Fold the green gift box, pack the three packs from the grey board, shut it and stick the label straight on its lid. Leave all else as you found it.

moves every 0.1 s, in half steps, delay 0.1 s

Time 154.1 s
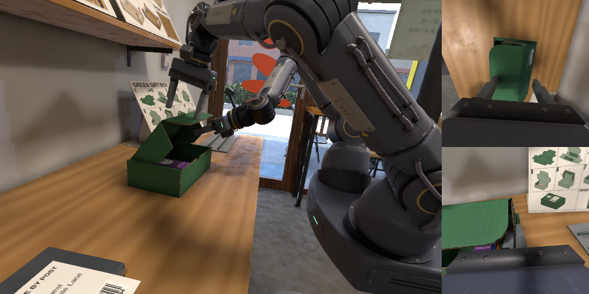C517 R484546446414544526530501595002e567468479 L477526413476597508407475528075e530477341

R501500502500500500540
R500500500499502498540
R501498497500502500531
R501496497500500500500
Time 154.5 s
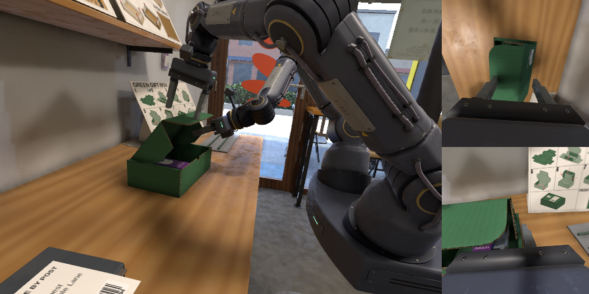C517 R483547447414544527530501595041e567469479 L477526413476597508407475528075e530477341

R502498499
hold
R513494495
R534484488
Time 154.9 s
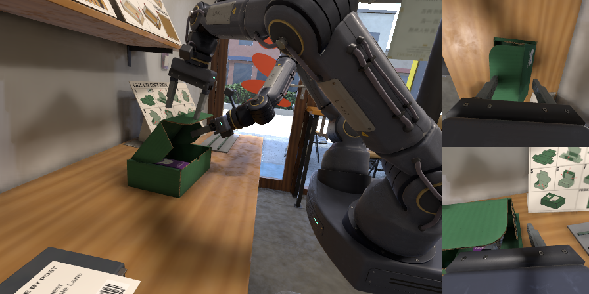C517 R483547447414544527530501595050e567468479 L477526413476597508407475528075e530477341

R550474484
R554474482
R543484490497498495500
R526500506489494483500
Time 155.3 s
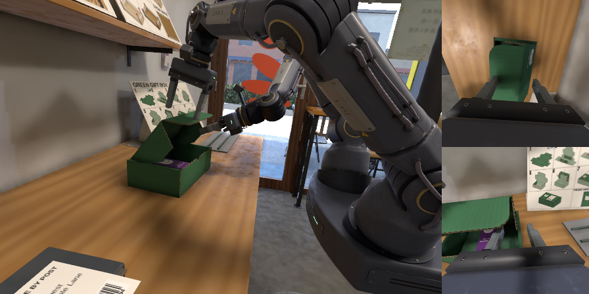C517 R493542443414544526530501595050e574463478 L477526413476597508407475528075e530477341

R510512522482492476500
R505514525481490474500
R505514522480488472500
R507514521480488472500
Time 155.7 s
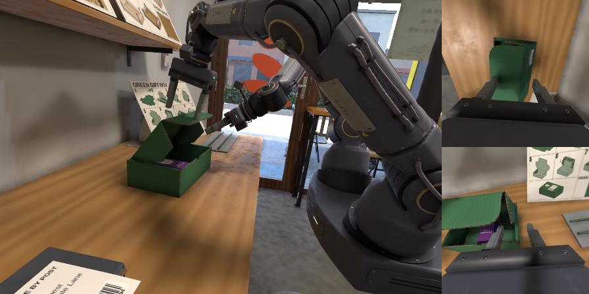C517 R495545447422560515525508597050e586460482 L477526413476597508407475528075e530477341

R508514523480488472500
R506514524481488474500
R506512524481490474500
R505512522481490474500
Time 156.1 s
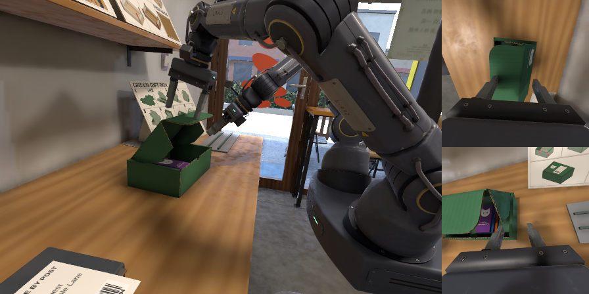C517 R496547452434575500519517597050e592460485 L477526413476597508407475528075e530477341

R507512521480488472500
R509514520480486472500
R491520509486490478500
R462536494491494489500
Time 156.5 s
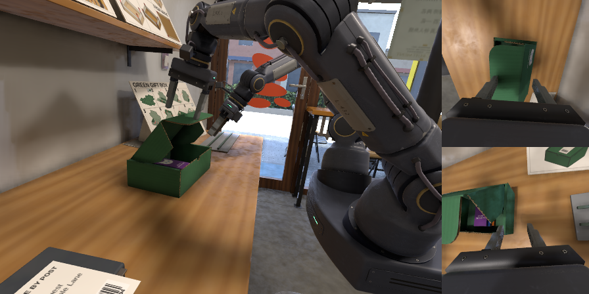C517 R497550457448584486516526595050e591464492 L477526413476597508407475528075e530477341

R454546482 L502500499
R473544488
R495532496e475516505
R504526500
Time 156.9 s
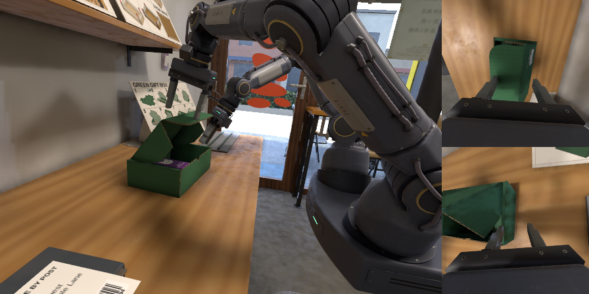C517 R489559455453586481515529595050e580471496 L477526413476597508407475528075e530477341

R504526500
hold
hold
hold
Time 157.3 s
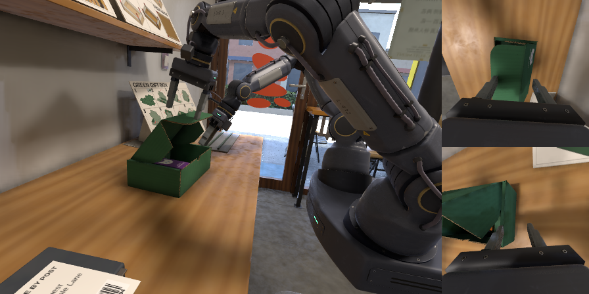C517 R489559455451585480515531594051e580472497 L477526413476597508408475528075e530477341

R505524502
L501510497
L503530496
L502544495
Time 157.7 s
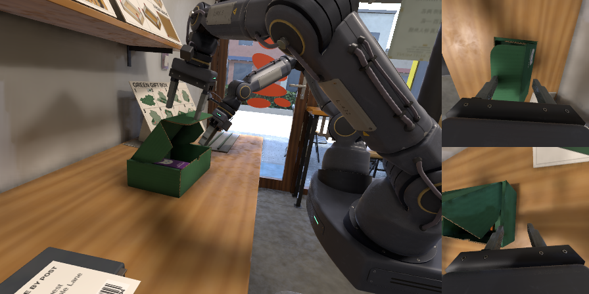C517 R489559455451584479514531594051e580472497 L477527413476597508407475528075e529478340

L500546496
L493542499
L488540502e485520502
L484538504
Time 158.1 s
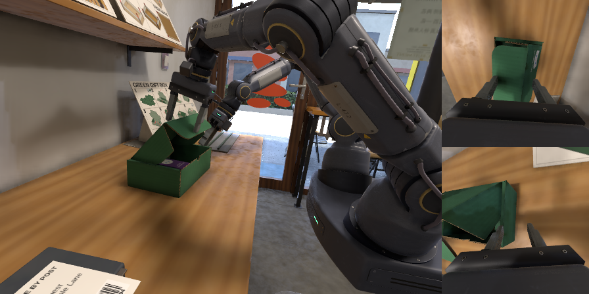C517 R489559455451584479514531594051e580472497 L477536413476597508407475528075e527480340

L481534503
L484534504
L489534501
L497536499
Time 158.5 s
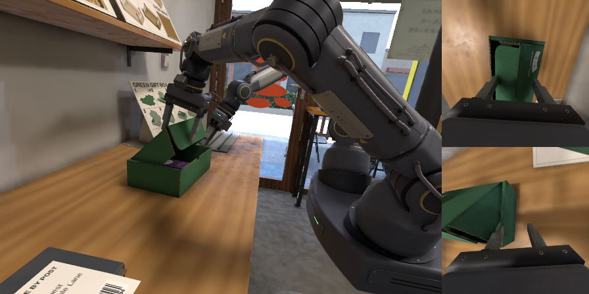C517 R489559455451584479515531594051e580472497 L474543414476597507407475528076e525484341

L502534499500500500500
L505534497498500496500
L511538496498500492500e487520498
L519532494497500490497
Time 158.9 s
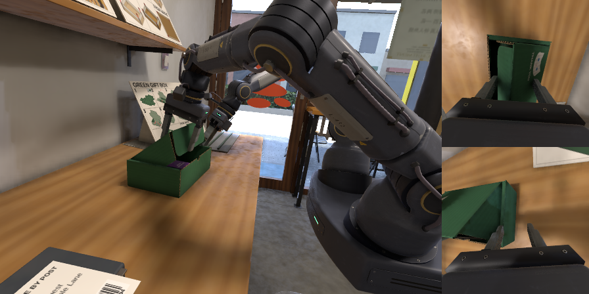C517 R489559455451584479515531594051e580472497 L474549414477597507407476528077e524486340

L531522490497500490500
L541516487
L547520486
L543526487
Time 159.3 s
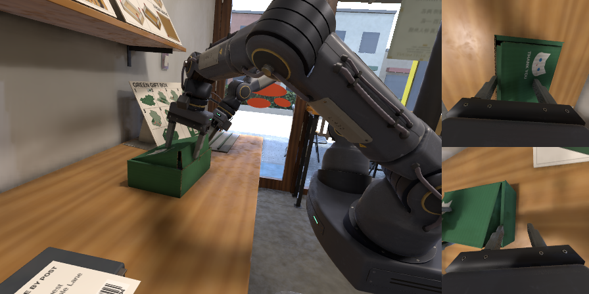C517 R489559455451585479514532594051e580472497 L480554412481598506406480528075e524485338

L535528490
L524524494
L513518495
hold
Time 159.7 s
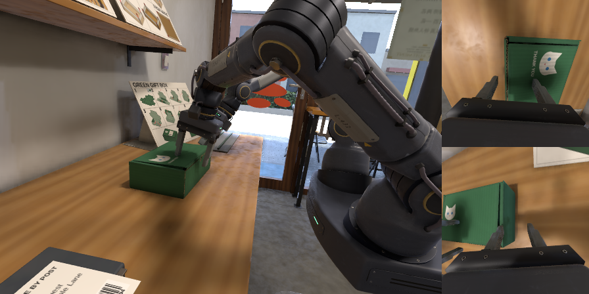C517 R489559455451584479514532594051e580472497 L485558410481598506406480528074e525484336

hold
hold
L502468499499500498460e504496498
R505520502 L502438492500500500460e515482490
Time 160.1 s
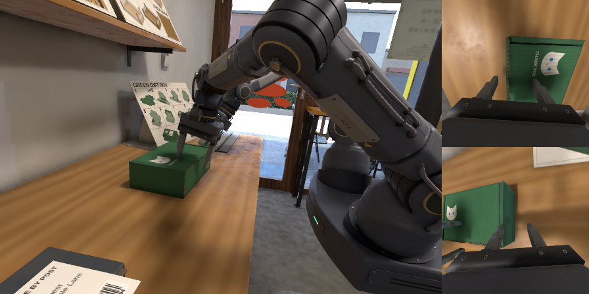C517 R489559455451584479514532594051e580472497 L486559410481598506406481528074e525484336

R505504502 L504444457503498510460e537466455
R504488503 L507476414504498520500e558456420
R490478499499496498500 L512494390507498526460e575452404
R476470497489492501500 L514494385507496526473e588450408
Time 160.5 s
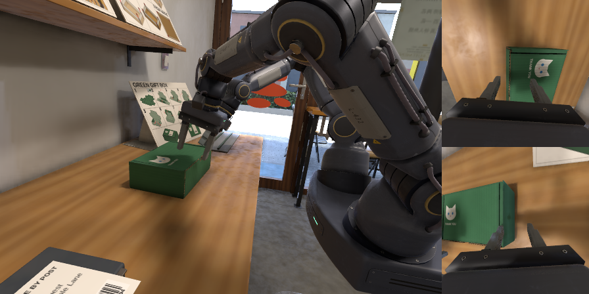C517 R489558455453586480515530594050e580473497 L486551399473596507408472527050e536476322

R467476498482488501500 L511494387506496527500e598452421
R465478499480488502500 L510496389506496527500e605456437
R465476499480490502500 L511496391506498524500
R465476499480490502500 L511496389506498524500
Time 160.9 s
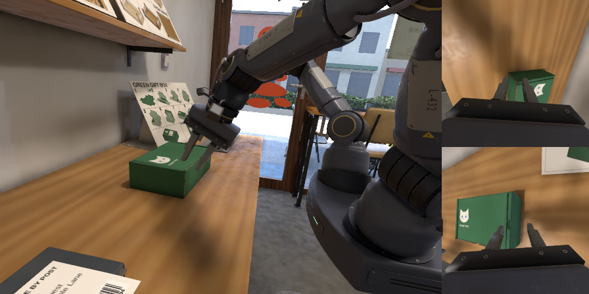C517 R483553455454583468508540591050e578479503 L488550378457590510414455523030e552468310

R464476497479488503500 L512496390505496525500
R464476497479488503500 L513496388506496527500
R465476499479488503500 L513494388506496527500
R467478498480490502500 L513492395506498524500
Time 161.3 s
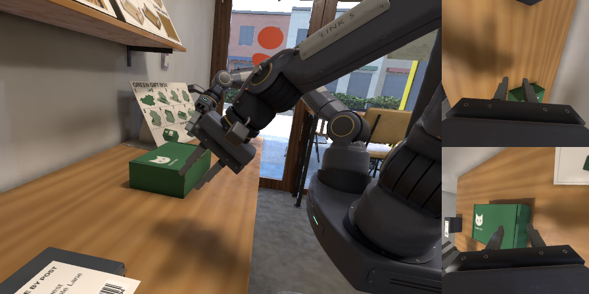C517 R475548454457575451500555584050e572492509 L491549353439578513424438519030e583456313

R472482499485492502500 L509494417504498520500
R480486497489494501500 L504494436504496516500
R487490498491496500500 L505496451504498511500
R488490500491496500500 L507494455503500510500
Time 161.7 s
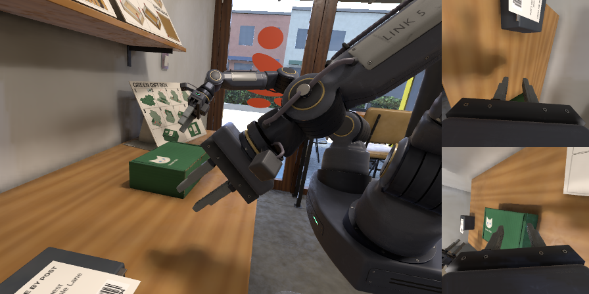C517 R469545454459570441495562578050e569497510 L492548338430570514432428516030e589453318

R488490500492496502500 L509494450504500511500
L509494424504498516500
R499498498498500501500 L511492400504496523500
L513492388506496527500
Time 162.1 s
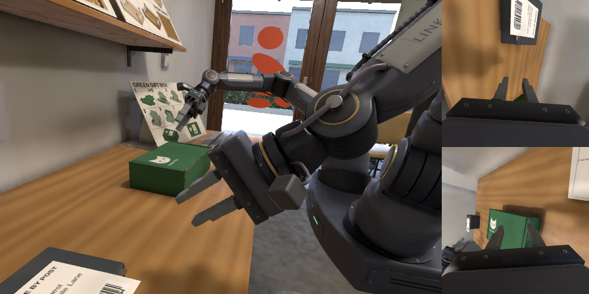C517 R467543454460567437493566574050e566501510 L494547324422561515440421513030e590452321

L513492388506496527500
L514492385506496527500
L513492399506496524500
L509496438504498516500
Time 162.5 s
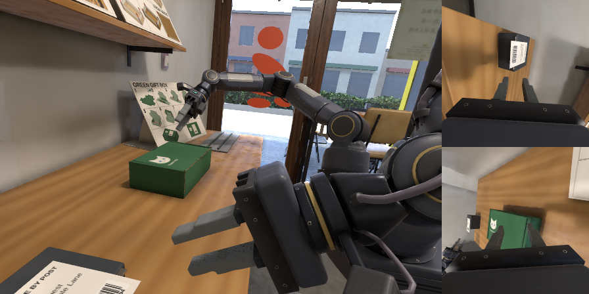C517 R467543454460566437493567574050e566501510 L496546301412545515456411508030e587455312

L504498477
L502498499
hold
L498504501501500502500e504506486
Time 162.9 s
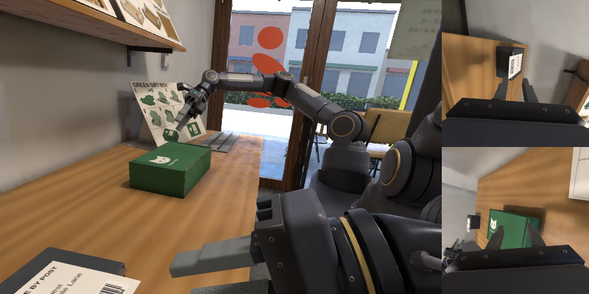C517 R467543454460566437493567574050e566501510 L497546295410541516460409507030e586456310

L483518502503500510500
L468536504503498519500
L458544507504498523500
L458542507504500523500
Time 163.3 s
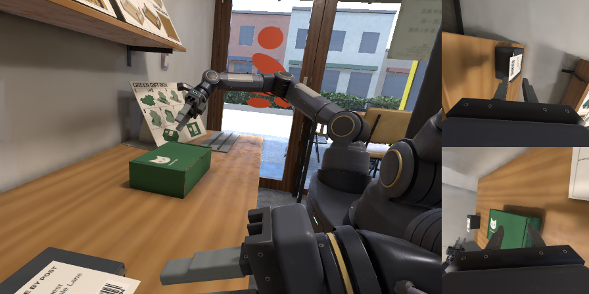C517 R467543454460566437493566574050e566501510 L492551296407532516468405505030e583465296

L452528508503500519500
L444514510502500512500
L451504511
L470500508
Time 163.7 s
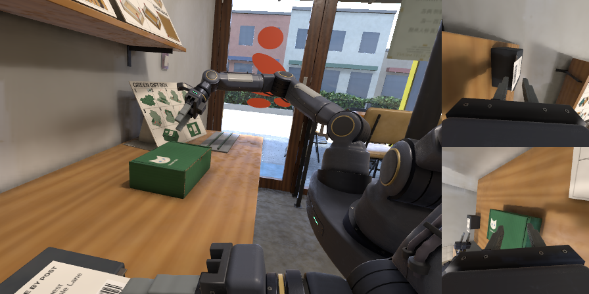C517 R467543454460566437493566574050e566501510 L481556298404521516479402503030e576476287

L486498503
hold
hold
R503498501500500500460 L503498501500500500470
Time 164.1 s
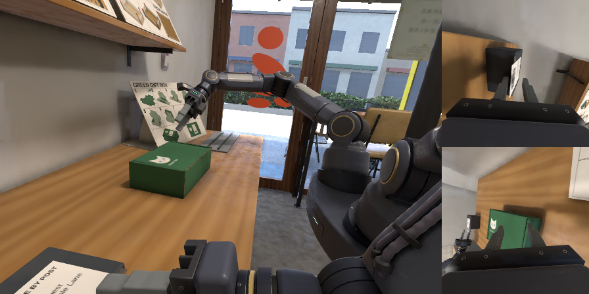C517 R467543454460566437493566574050e566501510 L478556298404521516479402503030e575477286

R503498501500500500460
R503498501500500500460
hold
R502498499500500500465
hold
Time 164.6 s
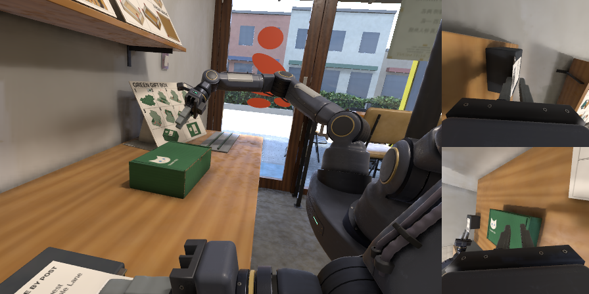C517 R467543454460567437493566574010e566501510 L478556298404521516479402503001e575476286

hold
hold
L502498499
hold
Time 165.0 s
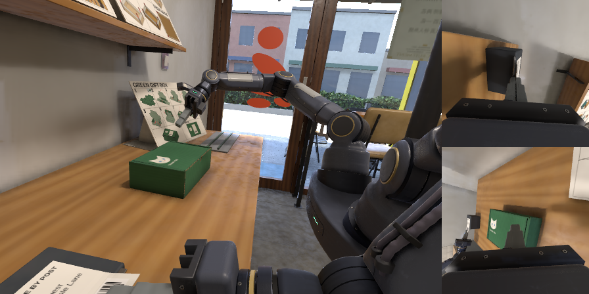C517 R467543454460567437493566574000e566501510 L478556298404521516479402503000e575476286

hold
L502492499
L504480498
L512456500
L526430506500500496500
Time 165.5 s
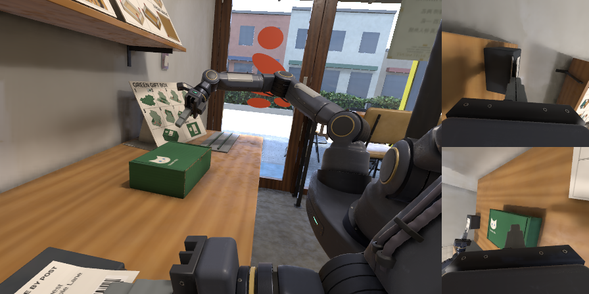C517 R467543454460567437493566574000e566501510 L479554298404521516479402503000e577473289

L528424526499500494500
L521440550499500494500
R501500502 L510466579
L502484599499502498500
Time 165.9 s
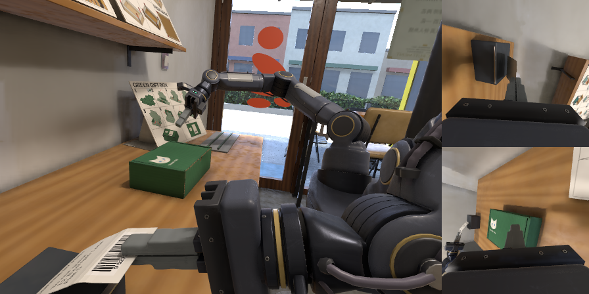C517 R467543454460566437493566574000e566501510 L483541305405525516475403504000e583461304

L500496612499502498500
L499498615499502498500
L499498615499502498500
L498498616501504497500
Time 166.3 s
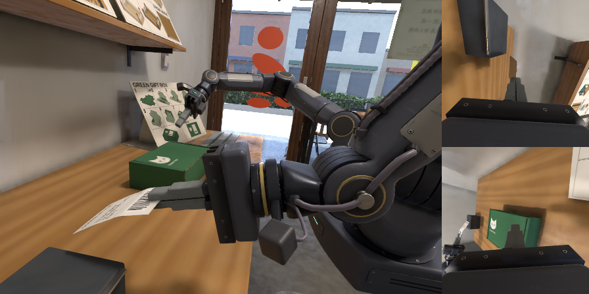C517 R467543454460567437493566574000e566501510 L482540328405526517474404505000e580459307

L499498615501502497500
L499498610499502498500
L499500615498502496500
L498500613
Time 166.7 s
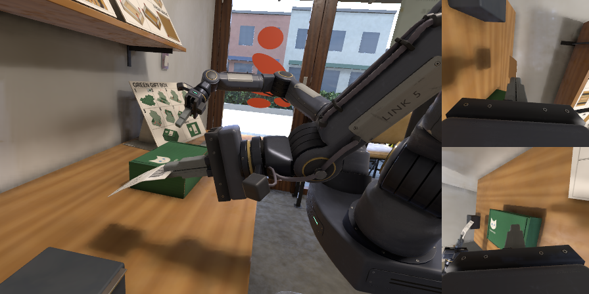C517 R467543454460567437493566574000e566501510 L482540351406528519473404505000e570461307

L499498615501502497500e418524518
L500498612500502496500e415526529
L501498614e413526541
L500498612499502498500
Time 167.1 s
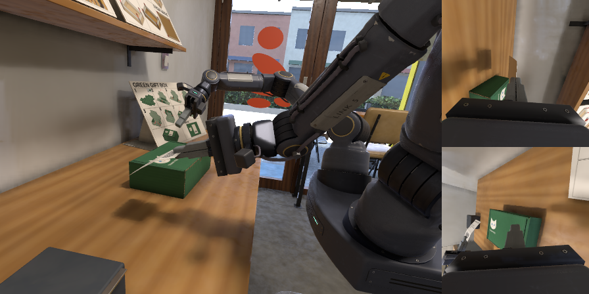C517 R467543454460567437493566574000e566501510 L481539372407530520470405506000e557465311

L498498613499502498500
L498498613501502497500
L499498615501502497500
L499498610499502498500
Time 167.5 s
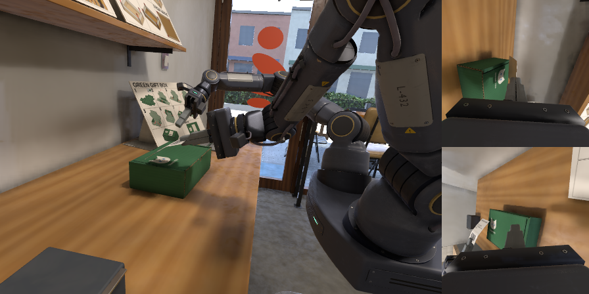C517 R467543454460567437493566574000e566500510 L481539396408532521469405507000e541470324

L500498612499502498500
L501498614501502497500e456534586
L501498584
L501498538
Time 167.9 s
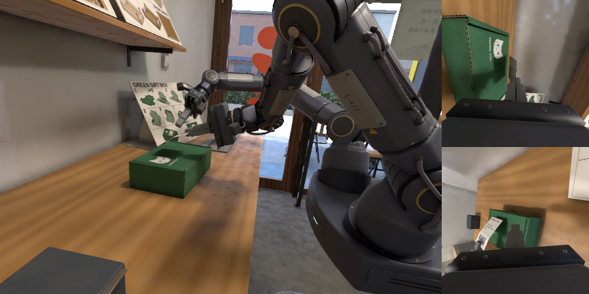C517 R467543454460566437493566574000e566500510 L480539419408534521467406508000e531476342

L501496506500502500500
hold
hold
hold
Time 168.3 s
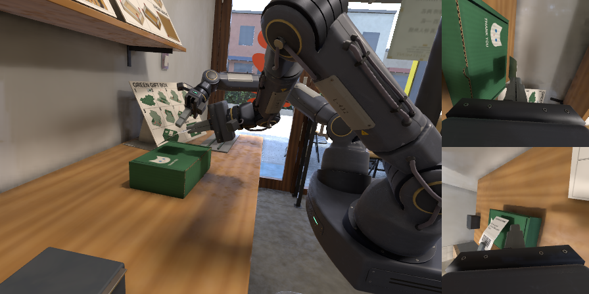C517 R467543454460566437493566574000e567500510 L480539425409535522466406508000e529478345

hold
L500500496
hold
hold
hold
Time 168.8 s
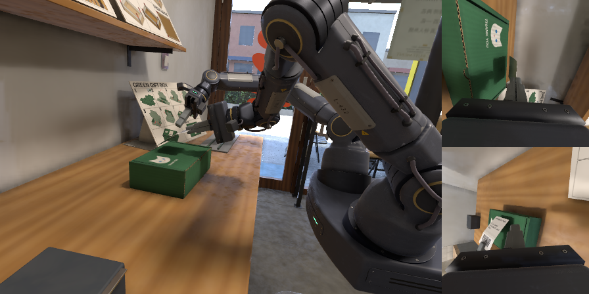C517 R467543454460566437493567574000e567501510 L480539424409535522466406508000e529478345

R501498493 L505512502
R500498484 L509528504501498502500
R497500465 L514542501
R492504448 L517546498
R487510432e467506477 L518542495
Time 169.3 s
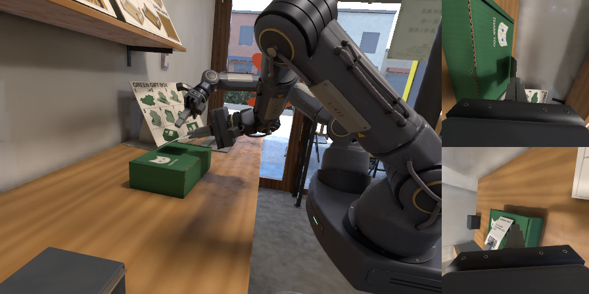C517 R466543449460566437493567574000e564500508 L482546425408534521467406507000e526482349

R483518425 L514534497
R484530426 L510528497
R489538442 L505520497
R494540464
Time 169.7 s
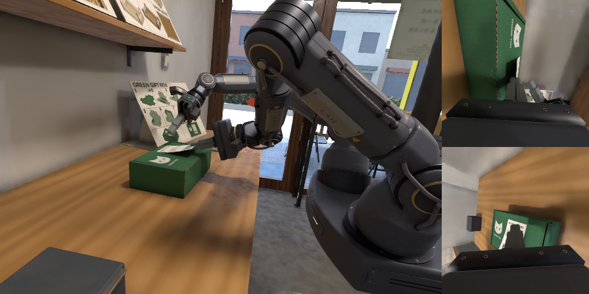C517 R463547437460567437493566574000e559501504 L484552425408534521467406507000e524485351

R498534483
R501530493
R501524497
R502516499
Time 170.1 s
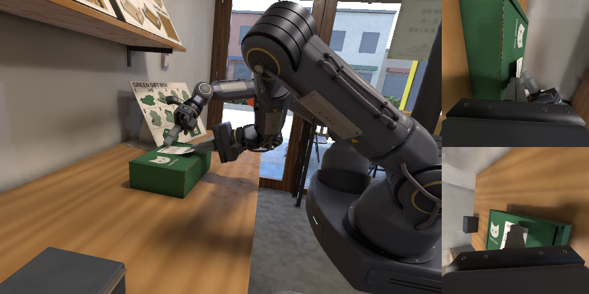C517 R462555432460566437493567574000e555504503 L484554425408534521467406507000e524486352

hold
hold
L504500498500500500512
hold
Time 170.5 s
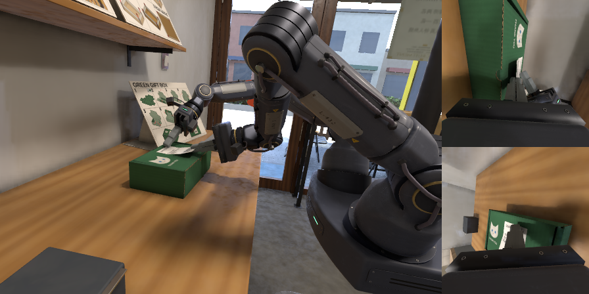C517 R462555432460566436493567574000e555505503 L484554425408534521467406508000e524486352

hold
hold
hold
L511492496
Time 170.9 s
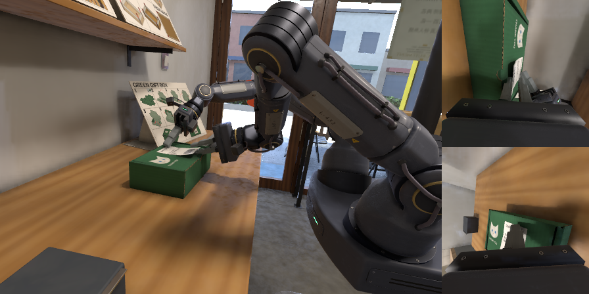C517 R462555432460566436493567574000e555505503 L484554424408534521467406508012e524486352

L523488492
L537488489
L542490488499500498500
L517484493500506491500
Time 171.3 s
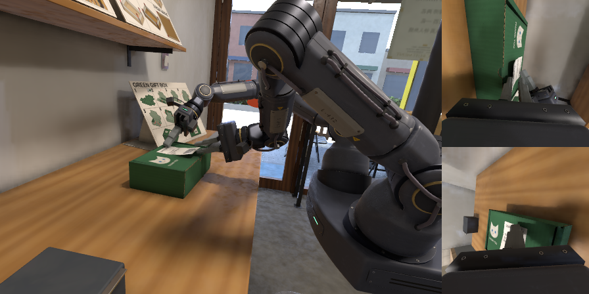C517 R462555432460566436493567574000e555505503 L488552423408534521467406508012e525484352

L486478499500510484500
L468474500503512480500e516478434
L465478503503514480500
L449490510
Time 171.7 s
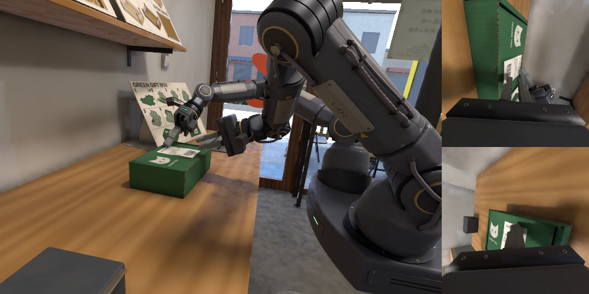C517 R462555432460566436493567574000e555505503 L488549423413542527459409510012e528479344

L431506515
L440526515
L461532508
L481536503
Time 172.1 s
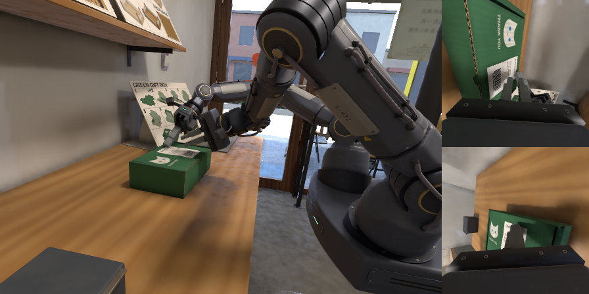C517 R462556432460566436493567574000e555505503 L476549426417546530455412511012e526482341

L496528500
L504516498
L511512494
L521510493
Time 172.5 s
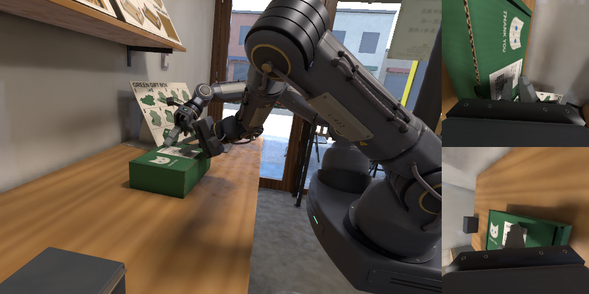C517 R462555432459566436493567574000e555504503 L473554426416545530456411510010e523486342

L531510490
L542510488e502500495
L542512488
L540512489
